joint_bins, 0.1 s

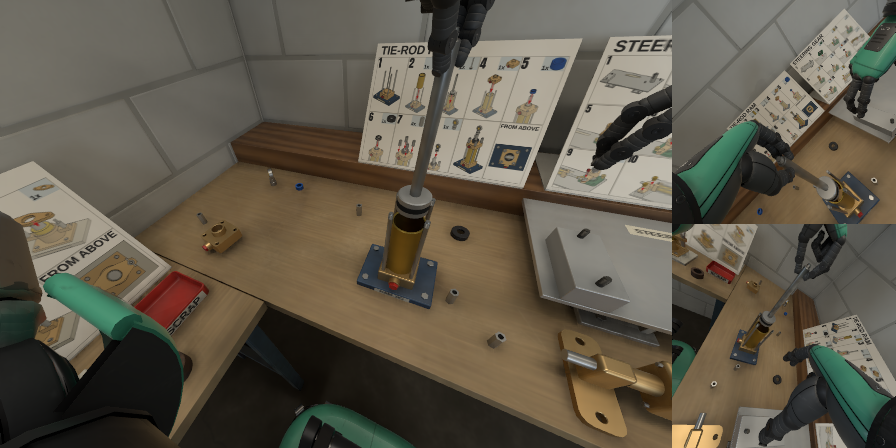R joints 100 63 -57 108 115 -87 -19, 443 -184 1121, 1 0 -100, 34 94 0, 96, tips 15 -12 123, 24 105 124, 6 106 125, -10 40 66, -22 39 60. L joints 147 42 -90 113 97 -81 60, 435 47 1212, 12 -4 -99, -96 25 -13, 7, tips 15 -35 124, 23 -57 125, 6 -57 125, -10 -43 56, -22 -42 51. Torso joints 205. Base. Head 24 36. Camera 154 36 1255, 63 33 -71, 40 -91 -7

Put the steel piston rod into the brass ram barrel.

128 128 128 128 128 128 128 255 128 128 128 128 128 128 128 128 128 128 128 128 128 128 128 126 129 127 131 125 130 130 0 128 128 128 128 128 128 128 128 128 128 128 128 128 128 128 128 128 128 128 128 128
